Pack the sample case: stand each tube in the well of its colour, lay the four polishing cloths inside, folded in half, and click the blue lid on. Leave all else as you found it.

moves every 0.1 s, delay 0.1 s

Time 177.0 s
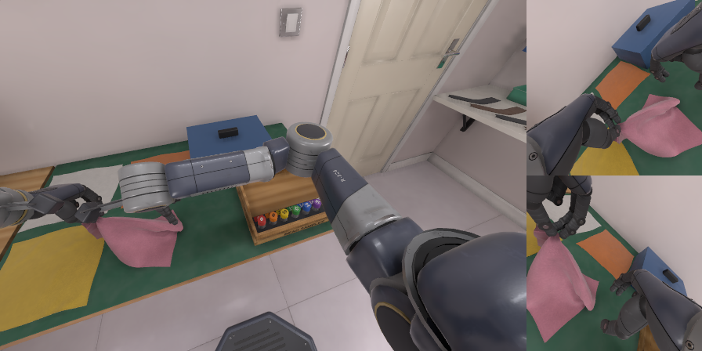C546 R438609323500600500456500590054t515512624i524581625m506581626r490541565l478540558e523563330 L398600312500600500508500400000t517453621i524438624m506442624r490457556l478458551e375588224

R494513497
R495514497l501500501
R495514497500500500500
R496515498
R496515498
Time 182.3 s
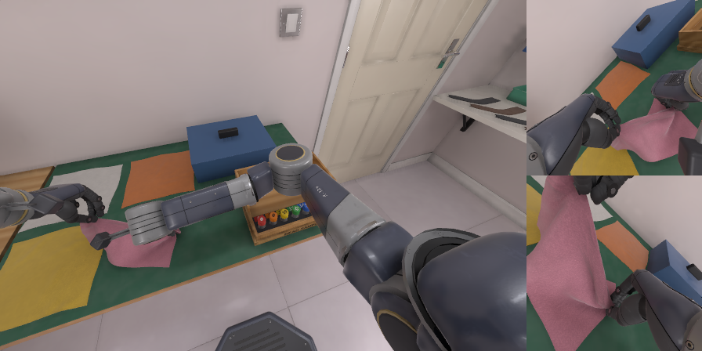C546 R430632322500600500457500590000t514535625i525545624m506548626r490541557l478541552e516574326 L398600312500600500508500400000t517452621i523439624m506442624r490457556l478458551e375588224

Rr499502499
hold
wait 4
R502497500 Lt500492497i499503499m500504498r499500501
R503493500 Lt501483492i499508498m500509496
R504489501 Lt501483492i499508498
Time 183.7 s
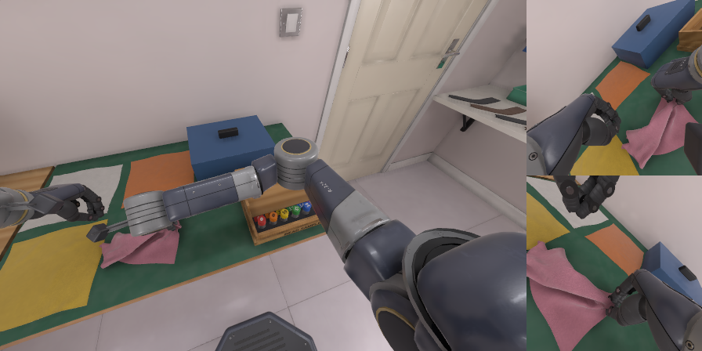C546 R433624323500600500457500590000t514535625i525545624m506548626r489543556l478542551e518571328 L398600312500600500508500400000t517450622i523439625m506446624r490459561l479461556e375588224

Li500504500m500504500
Li500505500m500504500
R501498500 Lt499501500i500505500
R502494500 Li500505500
R503489501 Li500505500
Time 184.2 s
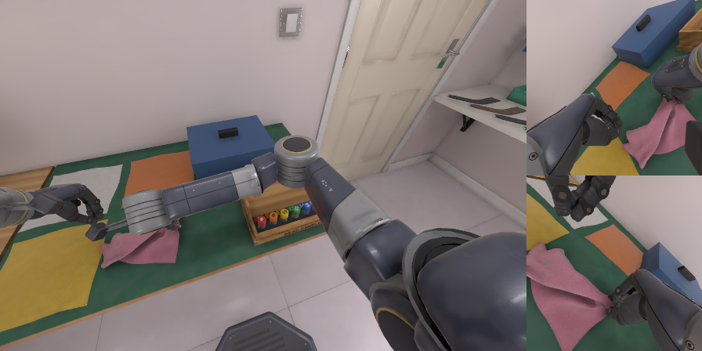C546 R433624323500600500457500590000t514535625i525545624m506548626r489543556l478542551e518570328 L398600312500600500508500400000t516457625i524445625m506449626r490460566l479461560e375588224

R505484501 Lt500496498i499501499m500503498l500500499
R506481502 Lt500495499i499501499r500500498l500500498
R506479502 Lt500495499r500500497l501500497
R505479502e503488502
R505479503e503486502 Lr500499498l500499498
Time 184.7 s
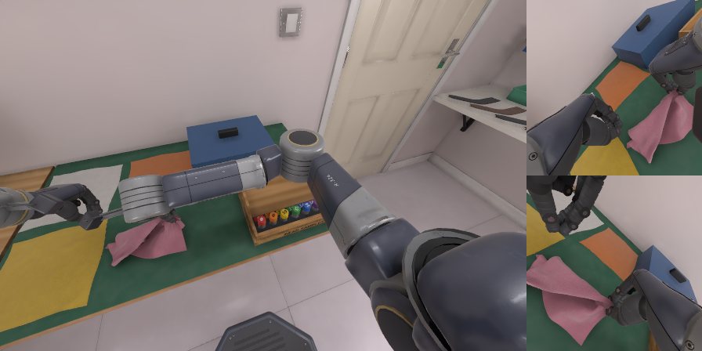C546 R435614324500600500457500590000t514535625i525545624m506548626r489543556l478542551e520566329 L398600312500600500508500400000t516457625i523446625m507449625r491460563l479461558e375588224

R505479503 Lt499496498m499502499r499499498
R505478502 Ll500499498
R505478501
R504479501
R504479501
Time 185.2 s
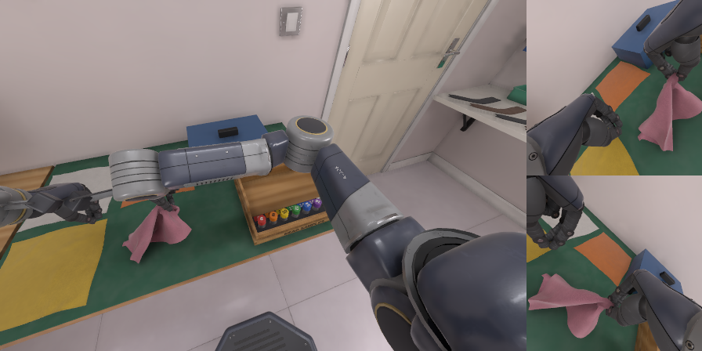C546 R437602325500600500457500590000t514535625i525545624m506548626r489543556l478542551e522559330 L398599312500600500508500400000t516456624i523446625m506449625r490459561l479460555e375588224

R503479501500499500500
R503478500e502487500
R503478500
R503478500
R502479499
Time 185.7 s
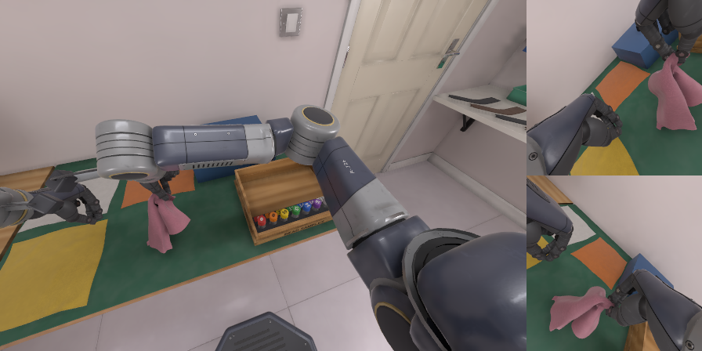C546 R438591326500600500456500590000t514535625i525545624m506548626r489543556l478542551e523554330 L398600312500600500508500400000t516456624i523446625m506449625r490459561l479460555e375588224

R502478500500499500500
R503479500
R503478500
R503479500e500487498
R503479500500499500500
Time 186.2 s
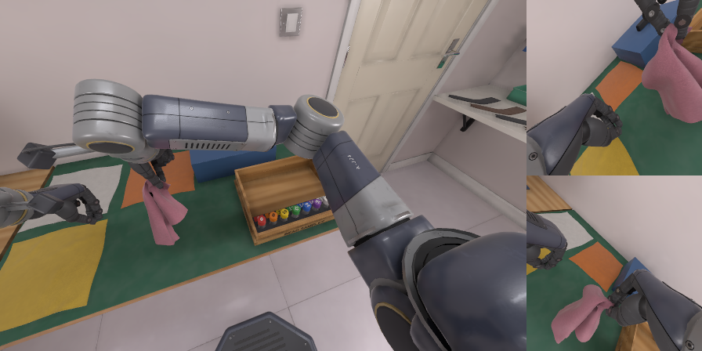C546 R439580326500600500455500589000t514535625i525545624m506548626r489543556l478542551e523549329 L398600312500600500508500400000t516456624i523446625m506449625r490459561l479460555e375588224

R503481500
R503484500
R502487500
R501491499
hold
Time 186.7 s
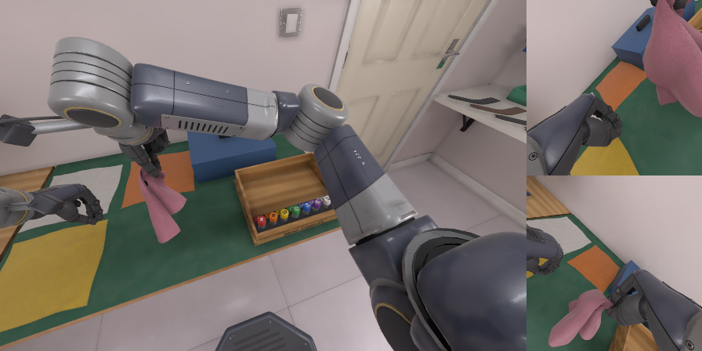C546 R440572327500600500455500589000t514535625i525545624m506548626r489543556l478542551e523544328 L398600312500600500508500400000t516456624i523446625m506449625r490459561l479460555e375588224

hold
hold
R502499500
hold
hold
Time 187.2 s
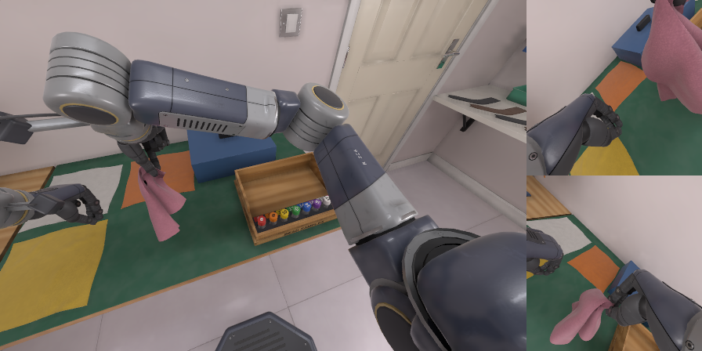C546 R440571326500600500455500589000t514535625i525545624m506548626r489543556l478542551e523544328 L398600312500600500508500400000t516456624i523446625m506449625r490459561l479460555e375588224

hold
hold
hold
hold
hold
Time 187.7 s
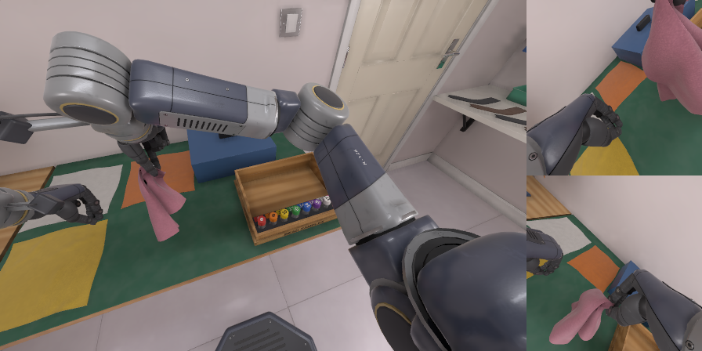C546 R440571326500600500455500589000t514535625i525545624m506548626r489543556l478542551e523544328 L398600312500600500508500400000t516456624i523446625m506449625r490459561l479460555e375588224

R501503499
R502507500501501500500
R502511500501502500500
R502513501500503500500
R502515501500504500500e501504501
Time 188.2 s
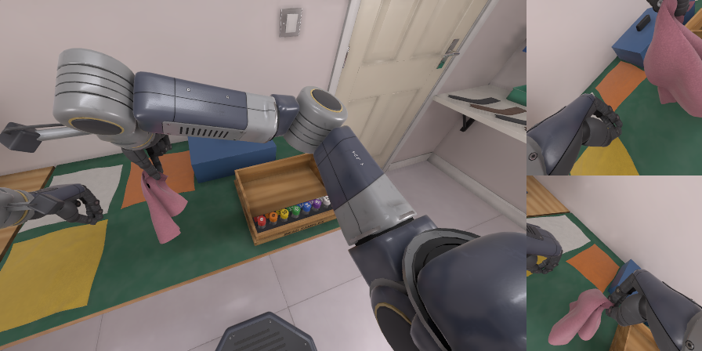C546 R440575327500600500457500590000t514535625i525545624m506548626r489543556l478542551e523545328 L398600312500600500508500400000t516456624i523446625m506449625r490459561l479460555e375588224

R503515501500504500500
R503514502500503500500
R503514504500503500500
R505514506
R506513507
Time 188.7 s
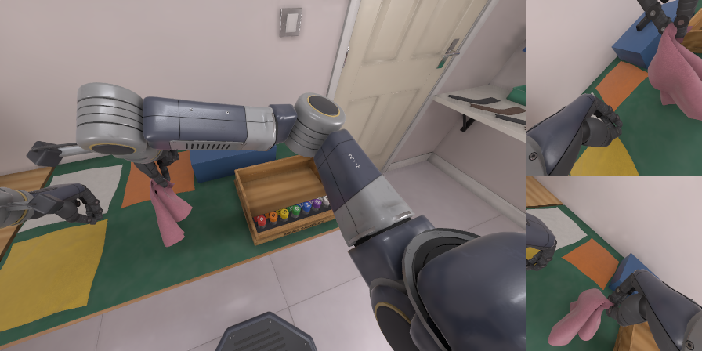C546 R440582328501600500462500592000t514535625i525545624m506548626r489543556l478542551e523548329 L398600312500600500508500400000t516456624i523446625m506449625r490459561l479460555e375588224

R506511508500499501500
R506509510500498501500
R507508511500497500500
R508508511500497500500
R508508511500498500500
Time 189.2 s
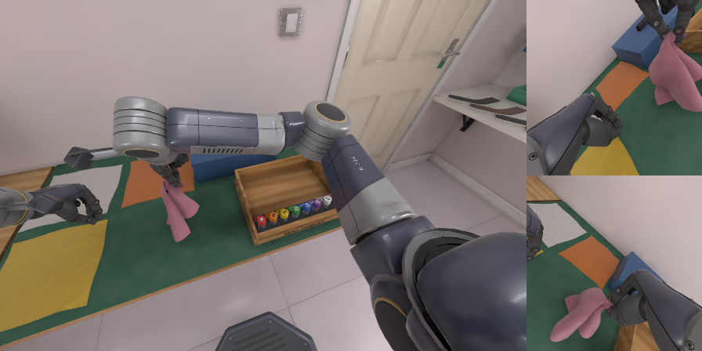C546 R443588333500600500460500592000t514535625i525545624m506548626r489543556l478542551e528553331 L398600312500600500508500400000t516456624i523446625m506449625r490459561l479460555e375588224

R507507511501498500500
R507507511501498500500
R508508512500497500500e514505503
R508508511500497500500e513503502
R508507511500497501500
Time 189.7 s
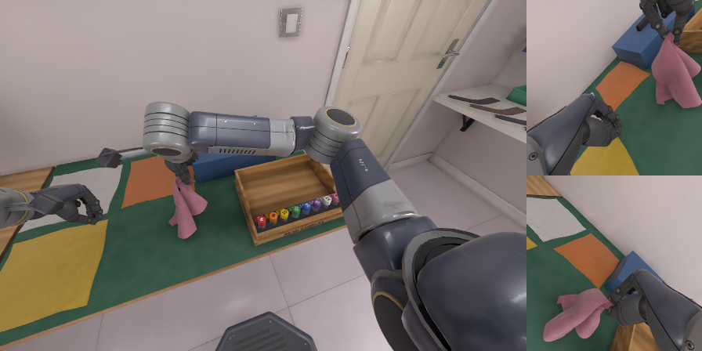C546 R447594341500600500455500589000t514535625i525545624m506548626r489543556l478542551e535556333 L398600312500600500508500400000t516456624i523446625m506449625r490459561l479460555e375588224

R508507511500497501500
R508506512500496500500
R508507511500495500500
R508508511500495500500
R509508511500496500500
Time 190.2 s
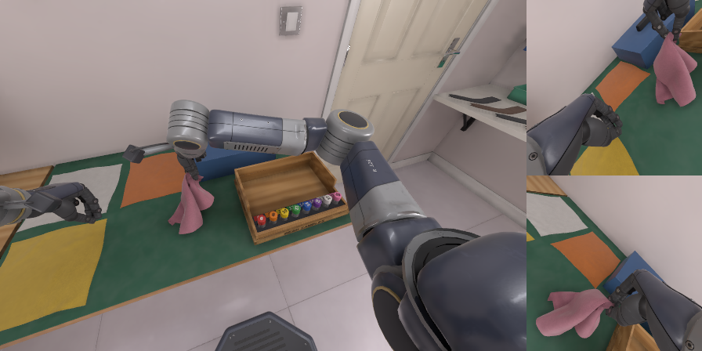C546 R451597347500600500449500586000t514535625i525545624m506548626r489543556l478542551e542558333 L398599312500600500508500400000t516456624i523446625m506449625r490459561l479460555e375587224

R509507511500496500500
R508506510500496501500
R507505508500496501500
R505504506
R503503504501498500500
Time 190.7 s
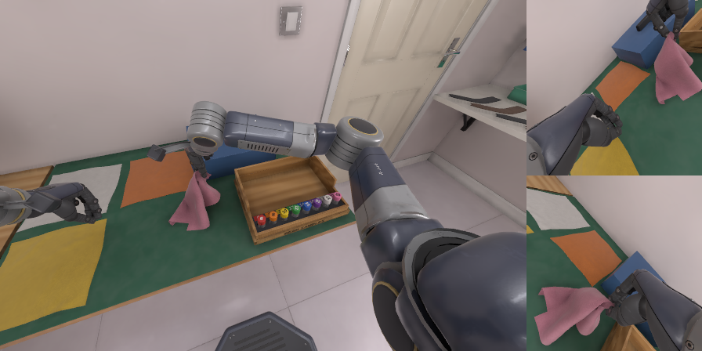C546 R454601352500600500442500582000t514535625i525545624m506548626r489543556l478542551e548562333 L398599312500600500508500400000t516456624i523446625m506449625r490459561l479460555e375588224

R502501502
hold
hold
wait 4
R502503501500499500500
R503507503499497500500
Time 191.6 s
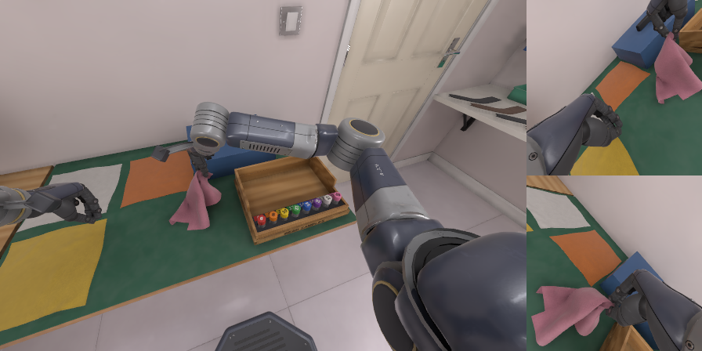C546 R455601353500600501441499581000t514535625i525545624m506548626r489543556l478542551e549563333 L398599312500600500508500400000t516456624i523446625m506449625r490459561l479460555e375588224

R504511506499495500500
R505515507500494500500
R505517508500494500500
R505517508500494500500
R504517506500495500500
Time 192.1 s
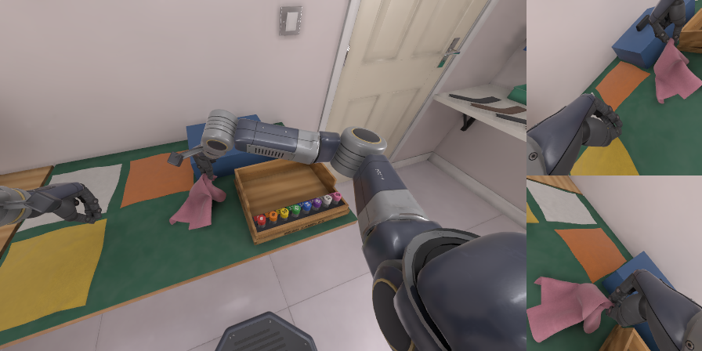C546 R457609357500600500434500575000t514535625i525545624m506548626r489543556l478542551e552568333 L398599312500600500508500400000t516456624i523446625m506449625r490459561l479460555e375588224

R504517505500496501500e506509498
R503517504e504509498
R503518503e500508499
R502519502500500500500
R502518502
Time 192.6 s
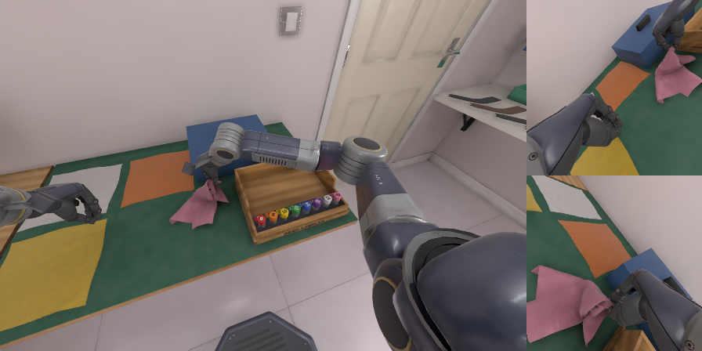C546 R458618360500600500430500572000t514535625i525545624m506548626r489543556l478542551e555573332 L398599312500600500508500400000t516456624i523446625m506449625r490459561l479460555e375588224

R502516502
R502514501
R501510501
R501507500
hold
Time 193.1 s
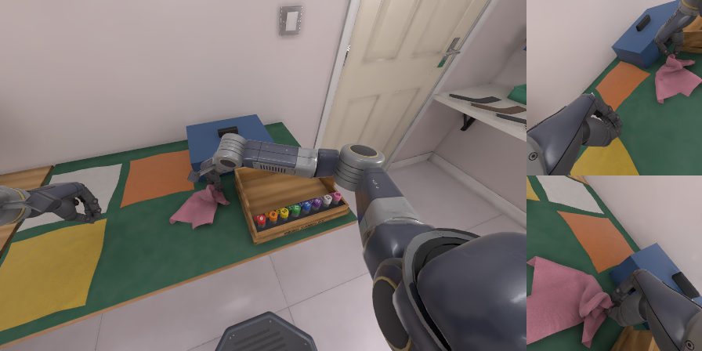C546 R458627361500600500430500572000t514535625i525545624m506548626r489543556l478542551e555577331 L398598312500600500508500400000t516456624i523446625m506449625r490459561l479460555e375587224

hold
R501499500
hold
Rt504532486
Rt503521491i497498499m500495495r500499502l500500501
Rt501499498i499515502m501515500r500498506l500499503
Rt501484499i500526501m501529501r500499506l501498507
Rt500478501i501527501m499524500r500498508l501499504
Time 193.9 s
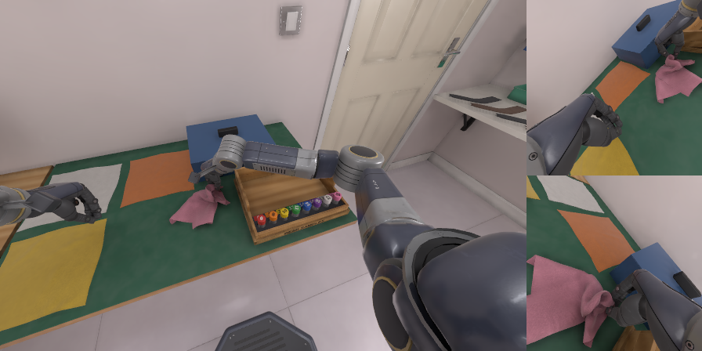C546 R458627361500600500430500572000t515538624i525550625m507552625r490542558l478541552e555578331 L398599312500600500508500400000t516456624i523446625m506449625r490459561l479460555e375587224

Rt500483501i499516500m499515499
Ri499507499m500504499l500500502
Rt500499500
hold
Rm500499500
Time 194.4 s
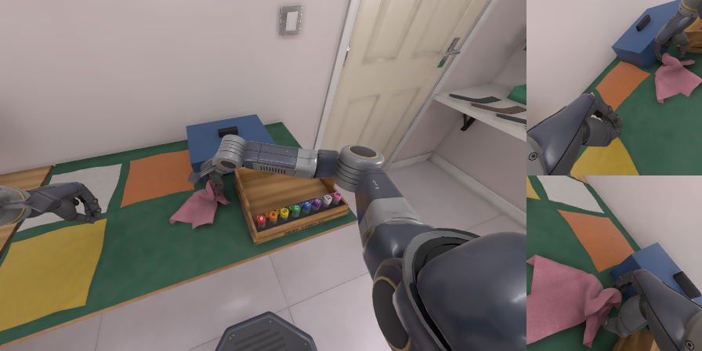C546 R458627361500600500430500572044t515517625i524576625m507577625r490540566l478540558e555578331 L398599312500600500508500400000t516456624i523446625m506449625r490459561l479460555e375587224

hold
Rl501499501
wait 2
R501495498
R501490498
R502485497
R502482497
R502480496e501488502
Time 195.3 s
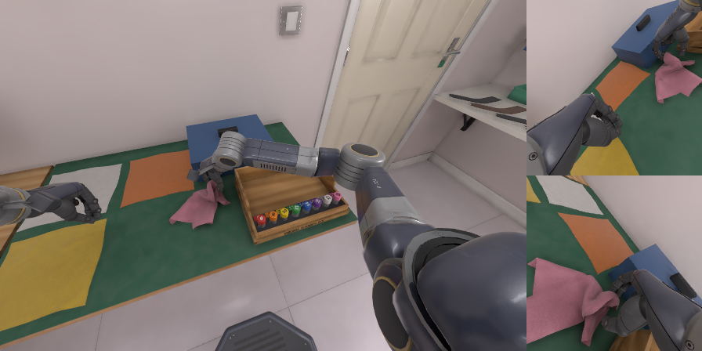C546 R458624360500600500430500572044t515517625i524576625m507576625r490540566l479539559e555576331 L398599312500600500508500400000t516456624i523446625m506449625r490459561l479460555e375587224

R502479496e501487502
R502479496e499488502
R502480496
R501482497
R501484497
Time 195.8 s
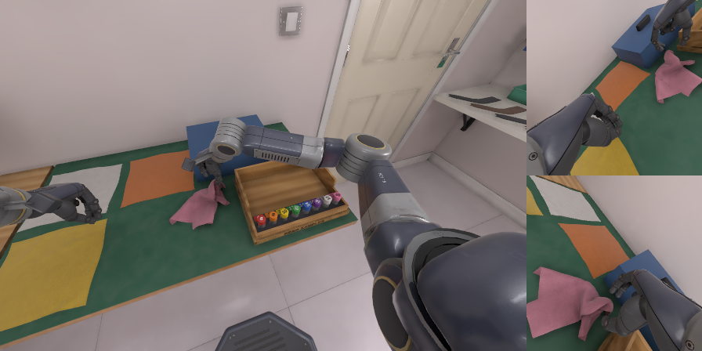C546 R459613359500600500430500572044t515517625i524576625m507576625r490540566l479539559e556571332 L398599312500600500508500400000t516456624i523446625m506449625r490459561l479460555e375588224

R501488498
R502492498
R501495499
R501498499
hold
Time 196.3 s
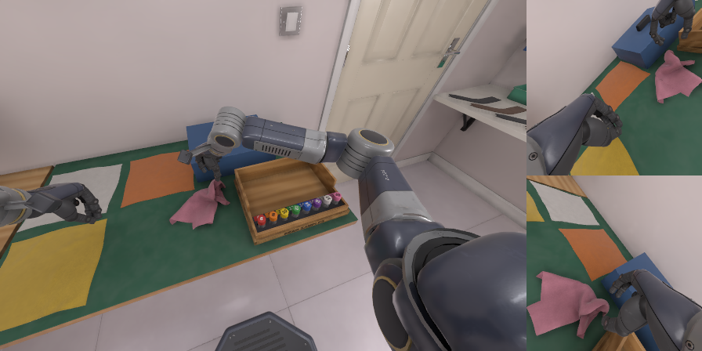C546 R459608358500600500430500572044t515517625i524576625m507576625r490540566l479539559e556568332 L398599312500600500508500400000t516456624i523446625m506449625r490459561l479460555e375588224

hold
hold
R500500497500497500500t500503500m500499500
R498501493500494500500t500508499i499497500m500496499r500501499l500500499
R496502489500490500500t500503500i499499501m500499500r500501500l501500500
R495503486500486500500t500507499i499496500m500496499r500500499l500500499
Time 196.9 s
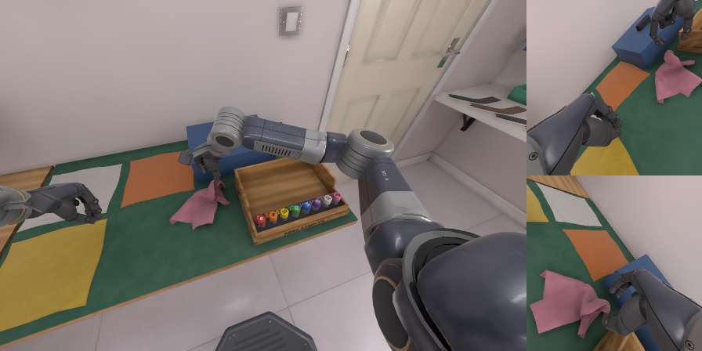C546 R459608357500600500427500569040t515521625i524576625m506575625r490540566l479539559e556569332 L398599312500600500508500400000t516456624i523446625m506449625r490459561l479460555e375588224

R495503485500485500500t500497500i500499500m500500501r500500501l500500501e500502500
R495503485500486501500t500497500
R494502485500486501500
R494502485500485500500
R495503485500485500500
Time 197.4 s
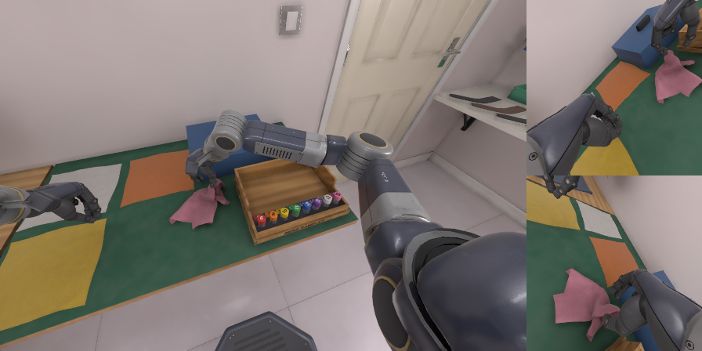C546 R455609349500600500412500547038t515521624i523573625m507573626r490540567l478539560e556570332 L398598312500600500508500400000t516456624i523446625m506449625r490459561l479460555e375587224

R495504485500485500500
R495503485500486500500
R494503485500486501500e494502500
R494503485500485501500
R495503485500485500500
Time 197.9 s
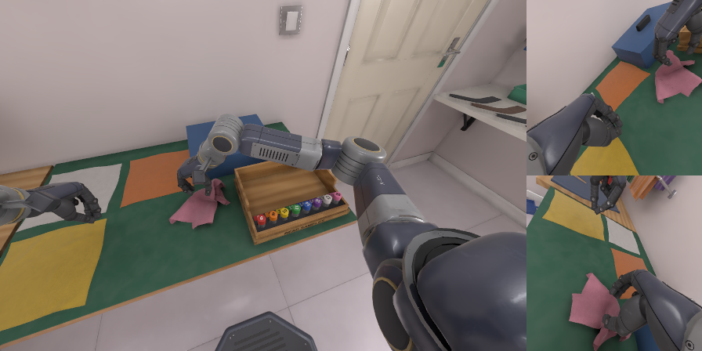C546 R451611341500600500402500521038t515520624i523573625m507573626r490540567l478539560e554573332 L398598312500600500508500400000t516456624i523446625m506449625r490459561l479460555e375587224

R495504485500486500500
R495503485500486500500
R495503485500485500500
R495504486500485500500
R496506488500486500500
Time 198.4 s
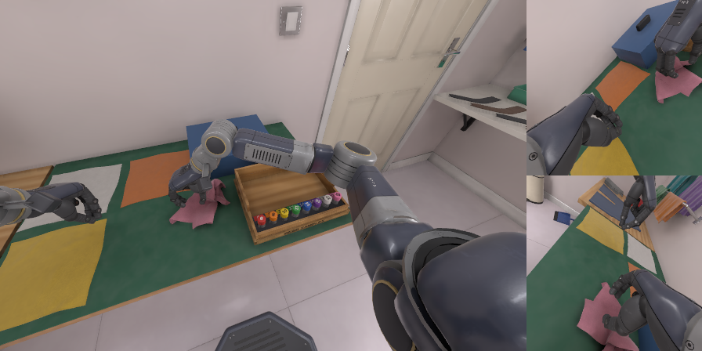C546 R448614334500600500400500493038t515520624i523573625m507573626r490540567l478539560e550576332 L398599312500600500508500400000t516456624i523446625m506449625r490459561l479460555e375587224

R496509489500488501500
R497515490500492501500e495507498
R498520492500497500500
R500523494
R500524496
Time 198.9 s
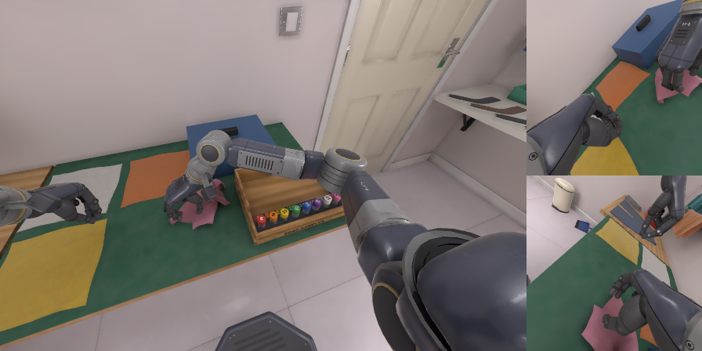C546 R445621328500600500403500475038t515520624i523573625m507573626r490540567l478539560e546581331 L398599312500600500508500400000t516456624i523446625m506449625r490459561l479460555e375588224

R500522498
R501519498
R501514498
R501509499
R501505499
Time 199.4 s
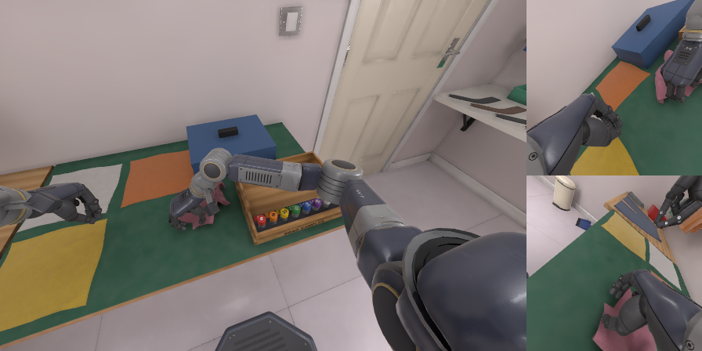C546 R445632327500600500403500475038t515520624i523573625m507573626r490540567l478539560e546587329 L398599312500600500508500400000t516456624i523446625m506449625r490459561l479460555e375588224

R501501499
hold
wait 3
R501500499
R501502499
R501503499
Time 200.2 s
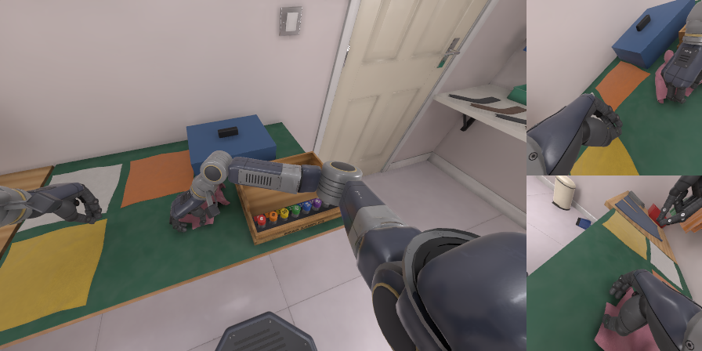C546 R445634327500600500403500475038t515520624i523573625m507573626r490540567l478539560e546588328 L398599312500600500508500400000t516456624i523446625m506449625r490459561l479460555e375588224

R501503500
R501503500
hold
hold
hold
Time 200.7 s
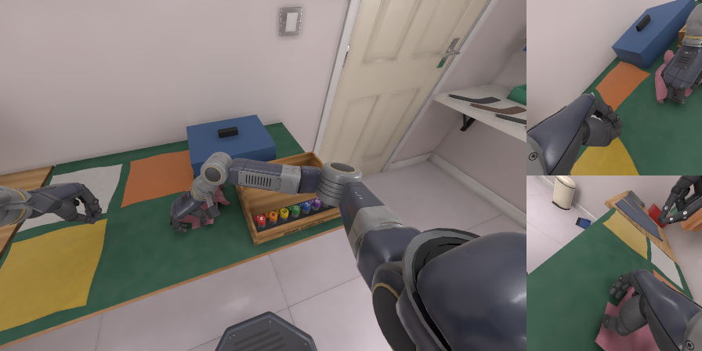C546 R445635327500600500403500475039t515520624i523573625m507573626r490540567l478539560e546589328 L398599312500600500508500400000t516456624i523446625m506449625r490459561l479460555e375588224

hold
Rt500505500i500496500m500494499
hold
Ri500496500m500494500
Rt500505500i500496500m500495500
Ri500496500m500495500
Rt499502500i500496500m500495500
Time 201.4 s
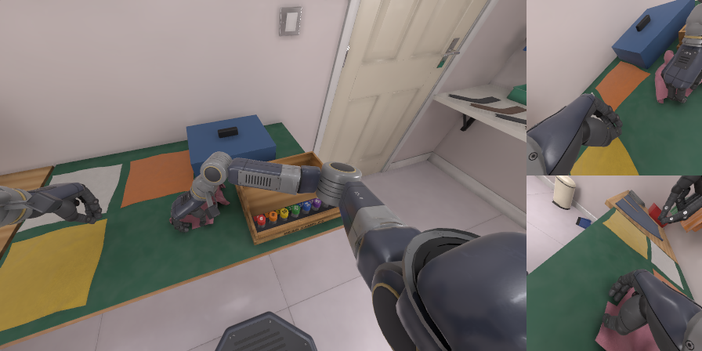C546 R445635327500600500403500475031t516522625i523568625m506566625r490540567l478539560e546588328 L397599312500600500508500400000t516456624i523446625m506449625r490459561l479460555e375588224

Rt499501500i500496500m500495500
Ri500496500m500495500
Ri500495500m500495500
R501502499i500495500m500495500
Ri500495500m500495500
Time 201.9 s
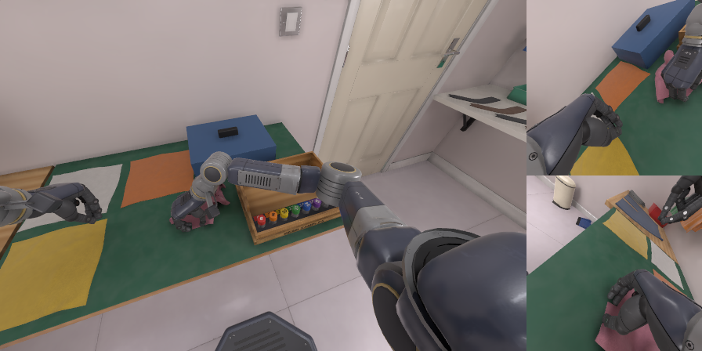C546 R445635327500600500403500475024t515521625i523562625m506558625r490540567l478539560e546588328 L398599312500600500508500400000t516456624i523446625m506449625r490459561l479460555e375588224

Ri500495500m500495500
R501502500i500495500m500495500
Ri500495500m500495500
Ri500495500m500494500
R501503500i500494500
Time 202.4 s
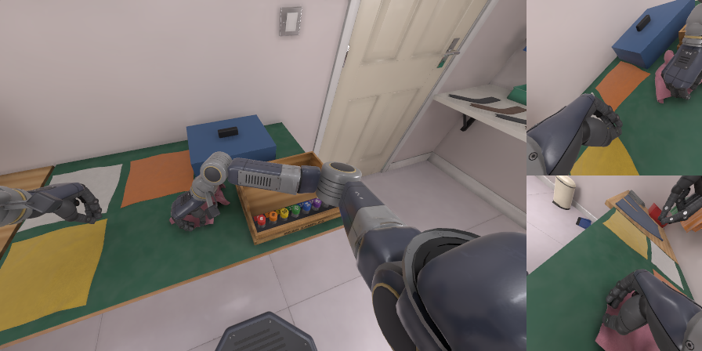C546 R445635327500600500403500475017t515521625i523555626m507551626r490540567l478539560e546588328 L398599312500600500508500400000t516456624i523446625m506449625r490459561l479460555e375588224

Ri500494499
Rt500512498i499496498m499497498r500500499
Rt501523495i498493497m499492495r500500497l501500498
Rt502533490i497491496m498489493
R500502499t503530489i497491496m498491494r500500497l501500497
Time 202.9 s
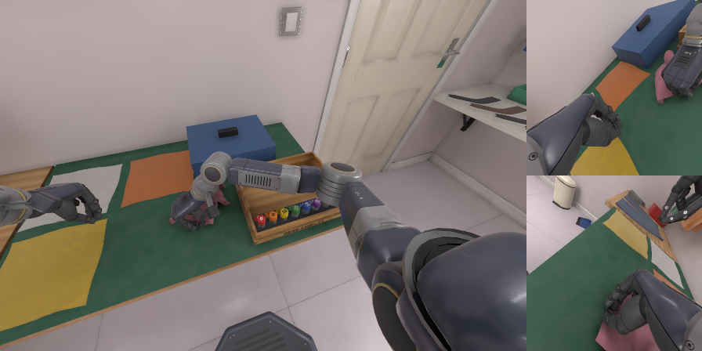C546 R445635327500600500403500475003t515527624i523545624m506543623r490540565l479539559e546588328 L397599312500600500508500400000t516456624i523446625m506449625r490459561l479460555e375588224

Ri497491496r500500497
Rt502522491r500500497l501500497
R501502499t502523491i498490495r500500497
R501502499r500500497l500500498
Rr500501497l500500498
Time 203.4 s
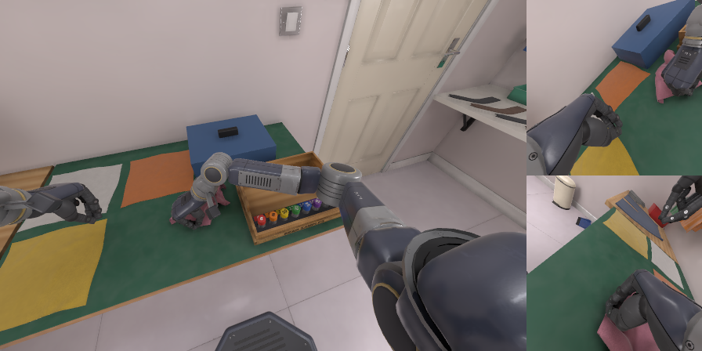C546 R445635327500600500403500475000t516536622i521544623m506542623r490540561l479539555e546589328 L398599312500600500508500400000t516456624i523446625m506449625r490459561l479460555e375588224

Rl500501498
Rr500501498l500501498
Rr500501498
Rl500501499
Rr500501499l500501499
Rr499501499l500501499
Rr499501499
Rr500501499
hold
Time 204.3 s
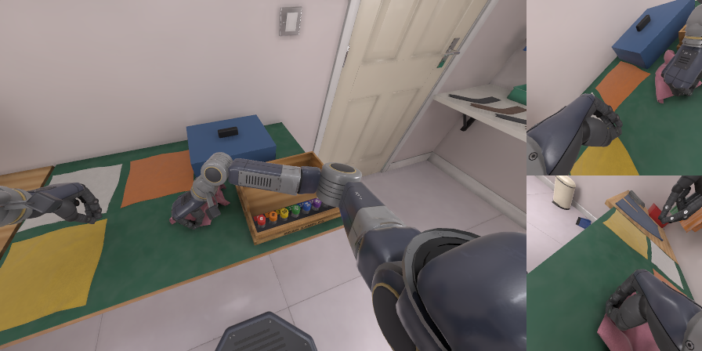C546 R445635327500600500403500475000t516536623i521545624m506542623r490543556l478542551e546589328 L398599312500600500508500400000t516456624i523446625m506449625r490459561l479460555e375588224

Rr500501500
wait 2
R502499499
R503497499
R504493499i498488494
R505489499
R506488499
R507488499499501500500
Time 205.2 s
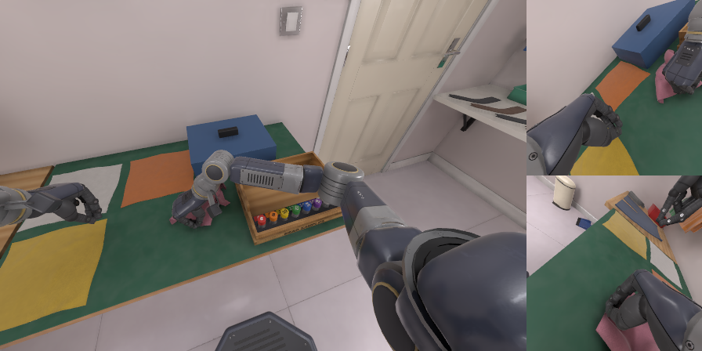C546 R446633327500600500403500475000t517537623i521545624m506542623r490543556l478542551e548588328 L398599312500600500508500400000t516456624i523446625m506449625r490459561l479460555e375588224

R508489500499505500500
R509490500500509500500
R509490500500511500500
R510490500500510500500
R509492499500509500500e509494501
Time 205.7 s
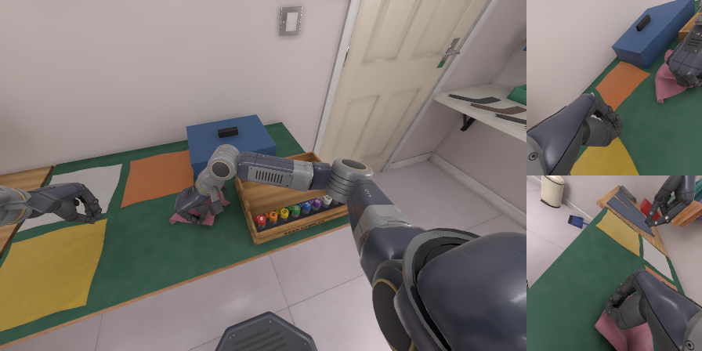C546 R450627327500600500401500487000t517537623i521545624m506542623r490543556l478542551e552586329 L398599312500600500508500400000t516456624i523446625m506449625r490459561l479460555e375588224

R508493500500508500500e508494501
R506495500500506500500e505495501
R505496499500504499500e503497501
hold
hold
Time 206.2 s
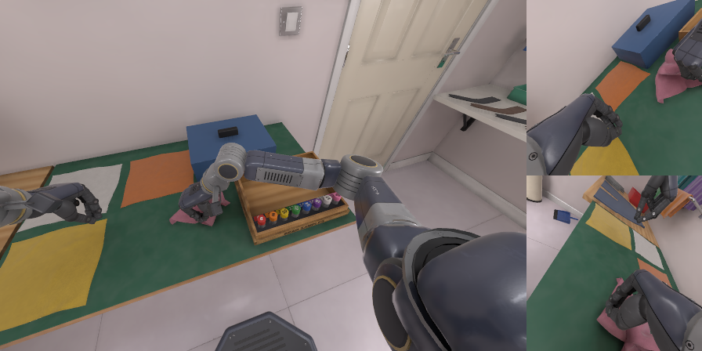C546 R453624327500600500400500500000t517537623i521545624m506542623r490543556l478542551e556584329 L398599312500600500508500400000t516456624i523446625m506449625r490459561l479460555e375588224

hold
R502499500500502501500 L504502502t500499500i500499500m501500500
R504498500500505501500 L507505504t499510501i501491501m501490501r500500502l500500502
R507497500500507500500 L511509507t499521501i501485501m500478502r500501504l501502503
R508496500500509500500 L514511510t499524500i500485500m500483500r500501505
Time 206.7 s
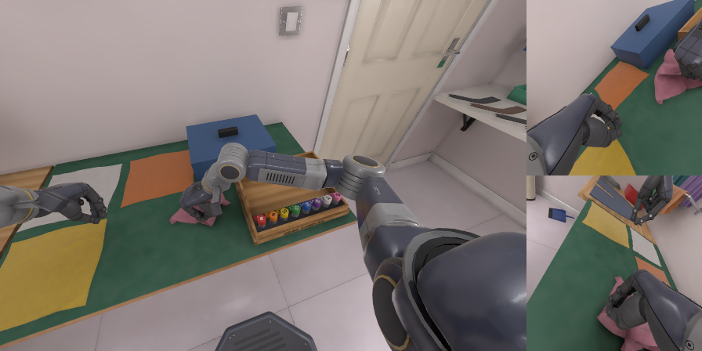C546 R455623327500600500400500505000t517537623i521545624m506542623r490543556l478542551e557584329 L399600314500600500508500400004t515461625i524441626m507444626r490459562l479460556e375588225

R508496500500510500500 L516512511i500486499m500485499r500500502l500501502
R508496500500510500500 L515513511r500500501
R508496500501510500500 L514513511r500500501
R508497500501510500500 L514513510l500499501
R508497500500510500500 L515512510t500501500
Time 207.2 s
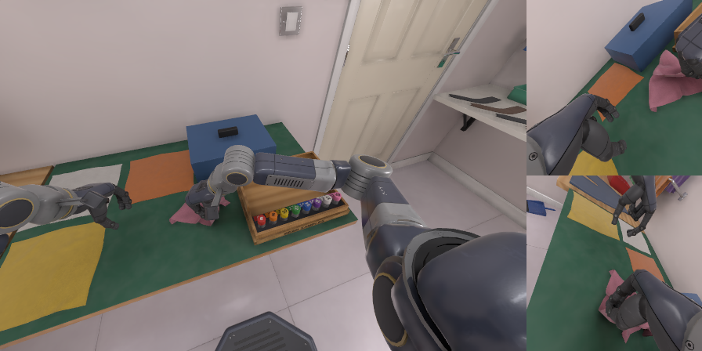C546 R458621327500600500403500523000t517537623i521545624m506542623r490543556l478542551e561583328 L407608320500600500508500400043t515482624i524424625m507424625r490460566l478462559e376591231

R508496500500510500500e505496500 L515513510e503503511
R508496500500510500500 L515512511e502502511
R508497500500509500500 L515512510
R507497500500509500500 L516513509
R507497500500510500500 L515513509
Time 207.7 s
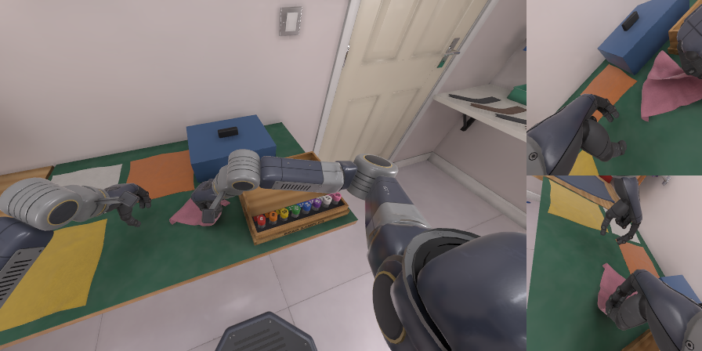C546 R462620328500600500409500540000t517537623i521545624m506542623r490543556l478542551e563583328 L415615326500600500508500400043t515482624i524424625m507424625r490460566l478461560e378594237

R508497500500510500500i497488494 L516512509
R509498500500510500500 L516512509
R510498500500510500500 L516513508
R512499500500510500500t501523491i496489495 L516513508
R512499500500510500500 L514514507
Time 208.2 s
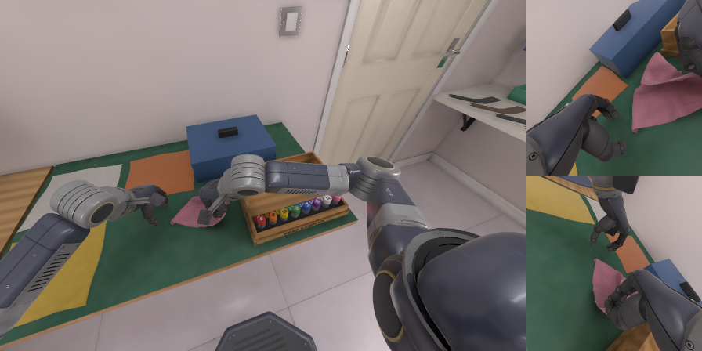C546 R467619328499600500418499557000t517537623i524545624m506542623r490543556l478542551e565583327 L423622331500600500508500400043t515482624i524424625m507424625r490460566l478461560e381597244

R511500500500510499500e504498500 L511516505e505506505
R510500500501508499500t501522490i497487494 L507517503e504506501
R509500500501507500500 L503516501
R507500499500506500500 L501512499
R504500499500504500500i496488494 L500508499
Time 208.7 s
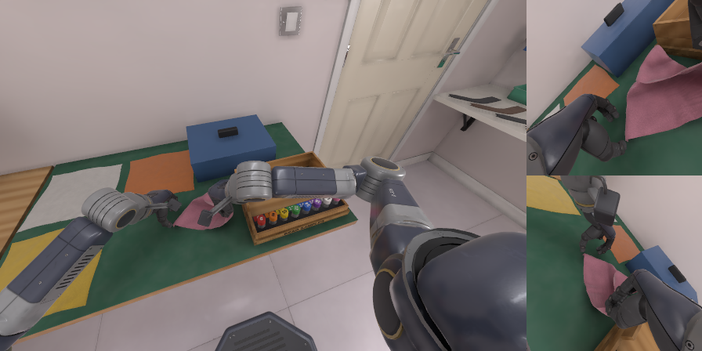C546 R472619328499600501428499570000t517538623i523545624m506542623r490543556l478542551e567583326 L427631333500600500508500400043t515482624i524424625m507424625r490460566l478461560e384601246

R502500499500502500500t501523490 L500504499
hold
hold
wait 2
Rt501522490 L502497499
L503495498
